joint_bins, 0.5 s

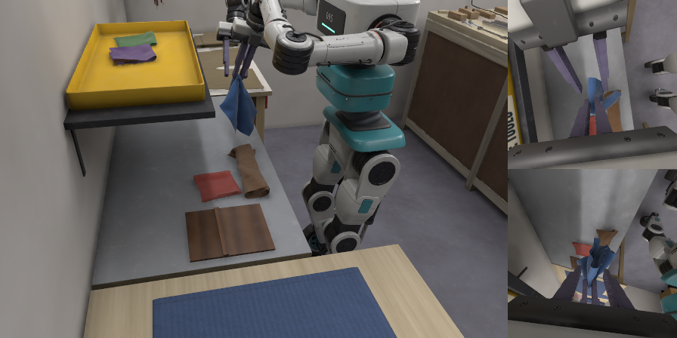R joints 80 60 -75 121 -77 58 -36, 422 -85 273, 14 65 -74, -99 2 -17, 52. L joints 91 12 -76 108 77 -96 1, 423 -43 285, 30 -15 -94, -95 2 -31, 12. Torso joints 403. Base. Camera 657 1172 756, -19 -80 -56, -97 22 1

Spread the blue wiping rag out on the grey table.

127 126 127 127 126 127 129 96 128 128 128 128 128 128 128 12 128 128 128 128
